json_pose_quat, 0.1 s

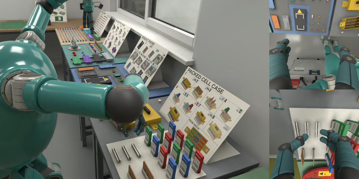R 414 -217 98, 2 0 -100, 100 7 2, 31, tips 0 -24 146, 12 24 147, -12 23 146. L 370 356 405, 0 -1 -100, 0 -100 1, 126, tips 0 75 145, 12 -74 147, -12 -74 147. Base. Camera 114 -907 696, 35 81 -46, 92 -38 5
{"right": {"position": [0.414, -0.217, 0.098], "rotation": [0.010, 0.683, 0.730, 0.007], "gripper": 0.031, "thumb": [0.000, -0.024, 0.146], "index": [0.012, 0.024, 0.147], "middle": [-0.012, 0.023, 0.146]}, "left": {"position": [0.370, 0.356, 0.405], "rotation": [0.003, 1.000, 0.001, 0.001], "gripper": 0.126, "thumb": [0.000, 0.075, 0.145], "index": [0.012, -0.074, 0.147], "middle": [-0.012, -0.074, 0.147]}, "base": [0.000, 0.000, 0.000]}

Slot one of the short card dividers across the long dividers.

{"right": {"position": [0.415, -0.269, 0.097], "rotation": [0.009, 0.687, 0.726, 0.005], "gripper": 0.030, "thumb": [0.000, -0.025, 0.146]}}
